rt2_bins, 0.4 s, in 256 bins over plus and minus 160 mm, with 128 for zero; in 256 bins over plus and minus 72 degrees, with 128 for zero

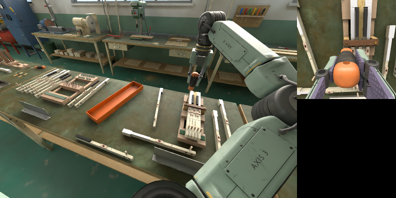R 778 -23 242, 0 0 -100, -3 -100 0, 31. Base. Camera 235 29 540, 71 26 -66, 34 -94 0

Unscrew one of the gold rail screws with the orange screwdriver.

0 126 130 128 128 128 218 210 128 128 128
